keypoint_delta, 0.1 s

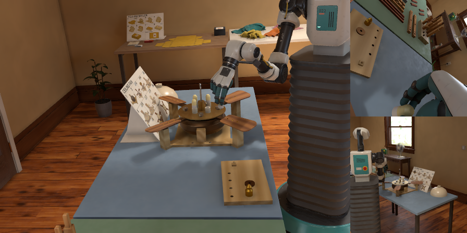R 142 536 1434, -23 97 11, -46 0 -89, 13, tips 15 32 124, 24 60 125, 6 61 125, -10 43 56, -22 41 51. Base. Camera 1524, -4 38 92, 100 9 0

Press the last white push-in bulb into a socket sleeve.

R501499501494500488506500511t502523491i498488495m500488495r500500500l500500500 B478469500
